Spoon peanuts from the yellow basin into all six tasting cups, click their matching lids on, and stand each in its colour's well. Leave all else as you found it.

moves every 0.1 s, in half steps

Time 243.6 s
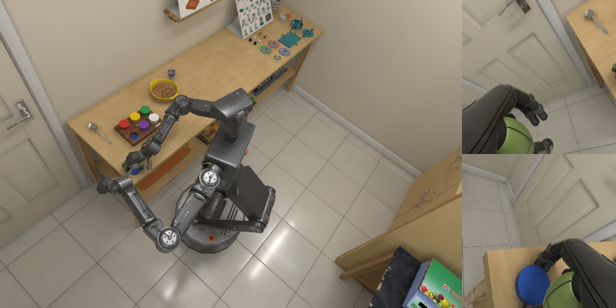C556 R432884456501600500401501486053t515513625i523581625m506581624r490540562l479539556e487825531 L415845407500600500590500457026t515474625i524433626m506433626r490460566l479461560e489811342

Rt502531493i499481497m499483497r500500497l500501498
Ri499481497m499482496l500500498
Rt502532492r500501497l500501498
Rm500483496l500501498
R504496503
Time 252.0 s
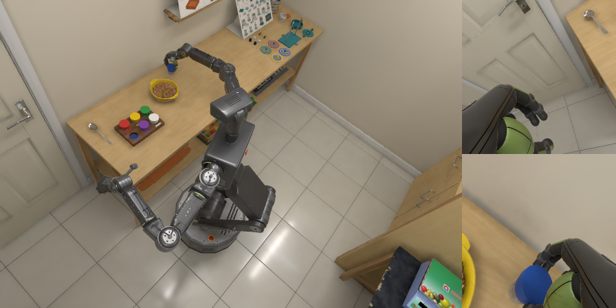C556 R461864643500600500420500560051t513513624i524578625m507579625r490543556l478542551e548812593 L415845408500600500590500457026t515474625i524433626m506433626r490460566l479461560e489811342

R480434425500484500500
R474464408500482500500
R471484397500480500500
R470492393498480500500
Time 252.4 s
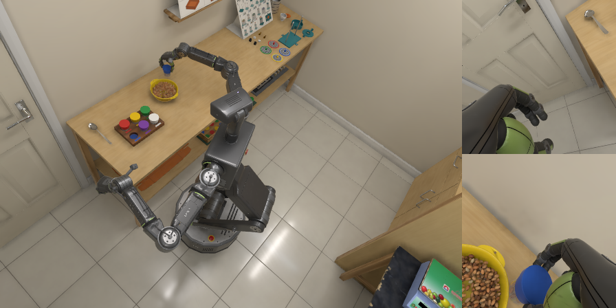C556 R455852623500600501412500548051t513513624i524578625m507579625r490543556l478542551e551809593 L415845407500600500590500457026t515474625i524433626m506433626r490460566l479461560e489811342

R470496393498480500500e494492497
R470498393500478500500
R470498393500478500500
R470498393500480500500
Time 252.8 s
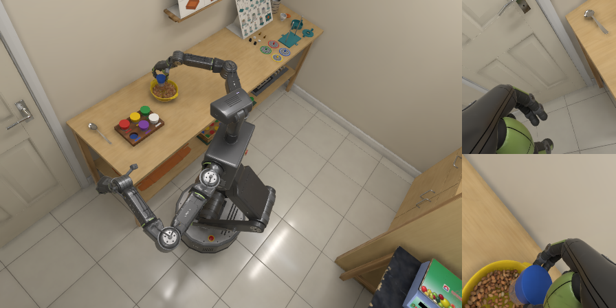C556 R448852600500600500406500534051t513513624i524578625m507579625r490543556l478542551e548808592 L415845407500600500590500457026t515474625i524433626m506433626r490460566l479461560e489811342

R469498395500480500500
R469496395498478500500e467494492
R471498395498478500500e461490489 Le500498500
R469498395500480500500e454488484
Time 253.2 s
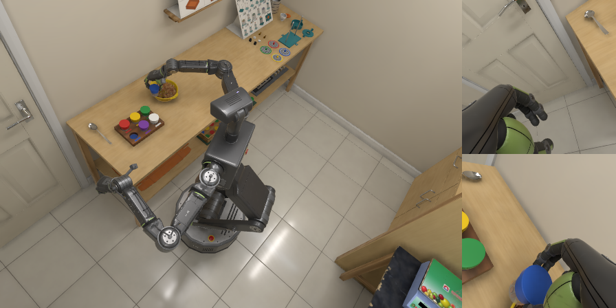C556 R442852580500600500402500520051t513513624i524578625m507579625r490543556l478542551e540806590 L415845407500600500590500457026t515474625i524433626m506433626r490460566l479461560e489810342

R472500393500480500500
R470494393500478502500
R471498395500478500500
R469498395498480500500
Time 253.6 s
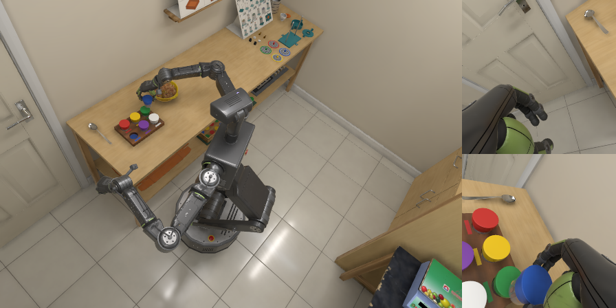C556 R436852557500600500400500505051t513513624i524578625m507579625r490543556l478542551e529806586 L415845407500600500590500457026t515474625i524433626m506433626r490460566l479461560e489811342

R469498395498480500500e442490466
R471498395500480502500
R471498395500480502500
R471502395500480500500
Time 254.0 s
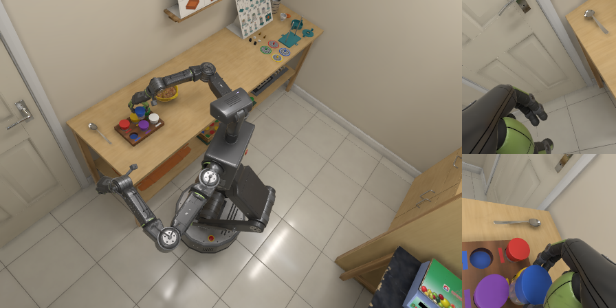C556 R428852530500600500401500488051t513513624i524578625m507579625r490543556l478542551e516805577 L415845407500600500590500457026t515474625i524433626m506433626r490460566l479461560e489811342

R471510399500480500500
R474524408500480502500e448510451
R482542435498486502500t502533493i498484498
R493554465500492500500
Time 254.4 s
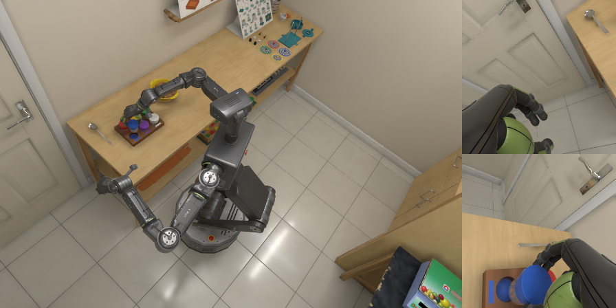C556 R422858511500600500403500474051t513513624i524578625m507579625r490543556l478542551e505807567 L415846407500600500590500457026t515474625i524433626m506433626r490460566l479461560e489811342

R498536488
hold
R502498502
hold
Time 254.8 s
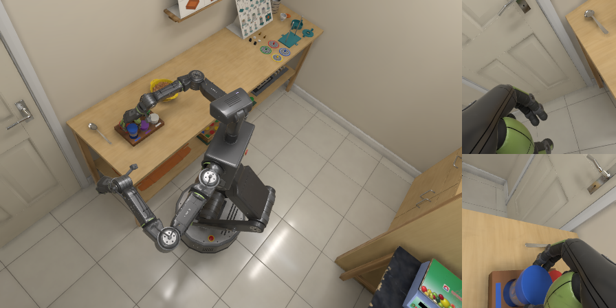C556 R422863509500600500404500473051t512513624i524578625m507579625r490543556l478542551e504810566 L415845407500600500590500457026t515474625i524433626m506433626r490460566l479461560e489811342

hold
hold
R504498503
R503498504
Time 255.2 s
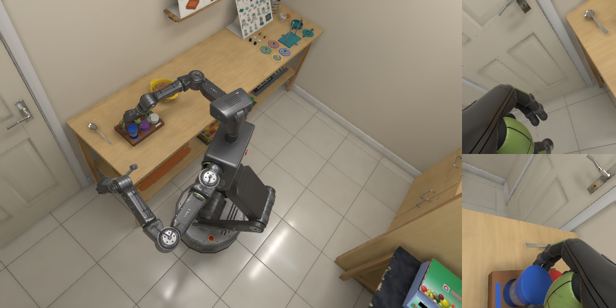C556 R422863509500600500404500473051t512513624i524578625m507579625r490543556l478542551e504810566 L415845407500600500590500457026t515474625i524433626m506433626r490460566l479461560e489811342

hold
hold
hold
R504512499499500506500
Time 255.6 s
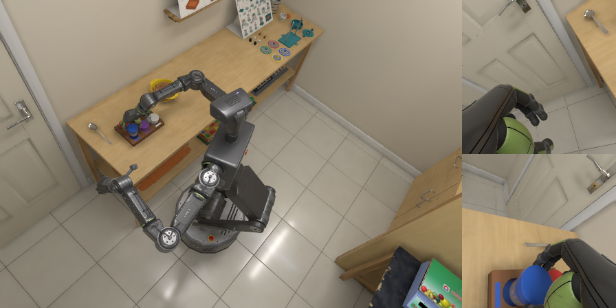C556 R422863509500600500404500473051t512513624i524578625m507579625r490543556l478542551e504810566 L415845407500600500590500457026t515474625i524433626m506433626r490460566l479461560e489811342

R506526497499500510500
R506530499
R502526500
R502524500
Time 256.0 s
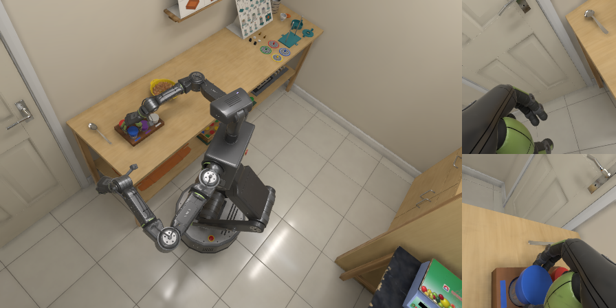C556 R422869509496600500404496473051t512513624i524578625m507579625r490543556l478542551e505814567 L415845407500600500590500457026t515474625i524433626m506433626r490460566l479461560e489811342

R502522500
R502512500
hold
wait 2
Rt502517498i499492499m500491498
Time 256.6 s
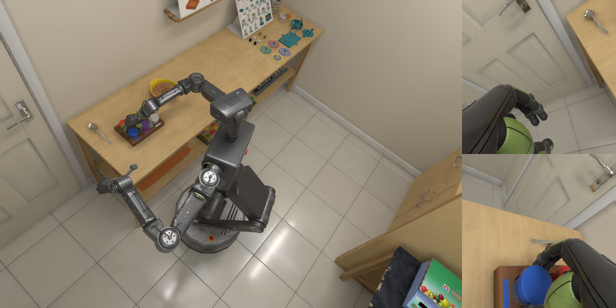C556 R422872509496600500404496473052t512512624i524578625m507579625r490543556l478542551e505815567 L415845407500600500590500457026t515474625i524433626m506433626r490460566l479461560e489811342

R504500501t500501500i500500501m500499500
Rt500498500i500502500m500502500
R504496501t500496500i500504500m500504500
R506476501t501491499i500510499m500510500r500499502l500499501e500482502
R512450498t502490499i500512499m500513500r500498506l501497503e503470504
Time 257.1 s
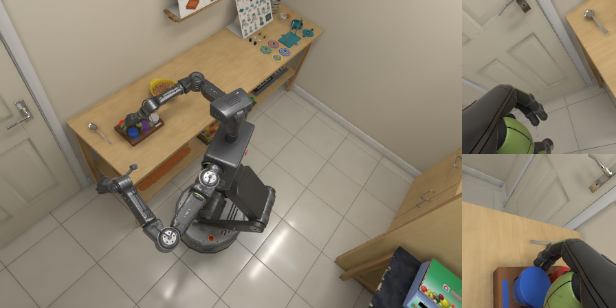C556 R422870509496600500404496473061t512507624i524583626m507584625r490542556l478541551e505814567 L415846407500600500590500457026t515474625i524433626m506433626r490460566l479461560e489811342

R534432490t502494500i500508500m500507500r500499504l501498505e514462514
R555426481r500499503e518456517
R565426478t501501501r500499505l500500502
R563424478l500500502
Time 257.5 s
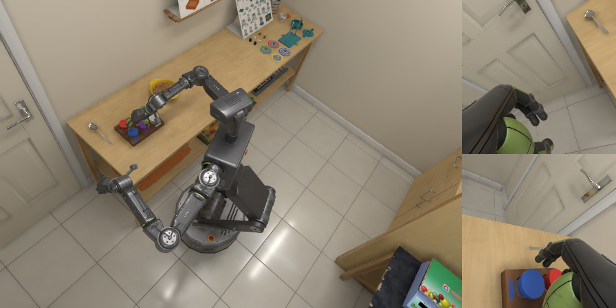C556 R434853505496600500404496473075t514502624i524591626m507591625r490540563l478539556e508805571 L415845407500600500590500457026t515474625i524433626m506433626r490460566l479461560e489811342

R555438481500500500500r500500504
R543450483l501500502
R525472491
Rr500500501l500500502
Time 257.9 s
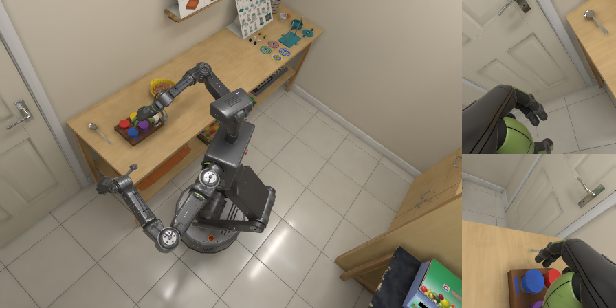C556 R441845502495600500404496473074t514502625i524591626m507591625r490540566l479539558e511800572 L415845407500600500590500457026t515474625i524433626m506433626r490460566l479461560e489811342

Rl500500502
R502498502
hold
hold
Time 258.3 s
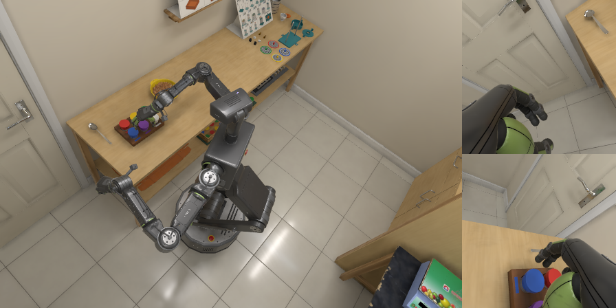C556 R441845502496600500404496473074t514502625i524591626m507591625r490540566l478539560e511800572 L415845407500600500590500457026t515474625i524433626m506433626r490460566l479461560e489811342

hold
hold
hold
hold
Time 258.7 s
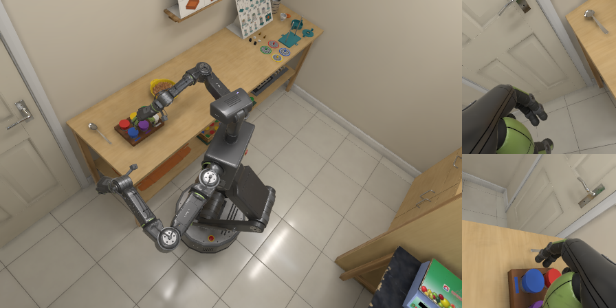C556 R441845502496600500404496473074t514502625i524591626m507591625r490540566l478539560e511800572 L415845407500600500590500457026t515474625i524433626m506433626r490460566l479461560e489811342

done
